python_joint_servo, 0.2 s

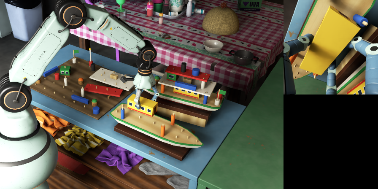R joints 38 30 97 4 50 -46, 404 -318 160, -1 1 -100, 100 8 -1, 55, tips 0 -42 147, 26 19 146, -26 18 145. Torso joints 310. Base. Camera -726 -1010 1124, 70 43 -57, 54 -84 3
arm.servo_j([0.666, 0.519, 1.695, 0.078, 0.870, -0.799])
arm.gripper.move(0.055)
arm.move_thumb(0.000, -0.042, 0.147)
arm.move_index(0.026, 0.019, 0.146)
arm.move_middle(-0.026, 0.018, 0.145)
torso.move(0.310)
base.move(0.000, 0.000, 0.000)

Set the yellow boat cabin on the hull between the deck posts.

arm.servo_j([0.696, 0.569, 1.669, 0.074, 0.840, -0.771])
arm.gripper.move(0.040)
arm.move_thumb(0.000, -0.027, 0.144)
arm.move_index(0.024, 0.008, 0.144)
arm.move_middle(-0.024, 0.009, 0.143)
